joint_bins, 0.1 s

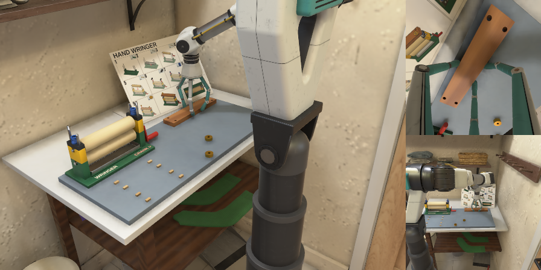R joints 73 46 -105 69 87 -60 -155, 619 -420 34, 0 0 -100, -100 -1 0, 61, tips 0 -44 199, 27 20 198, -27 19 198. Torso joints 507. Base. Camera -306 624 706, 56 -67 -49, -77 -63 -3

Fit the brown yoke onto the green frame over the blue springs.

129 129 128 130 128 127 129 66 128 128 128 128 128 128 128 128 128 128 128 128 128
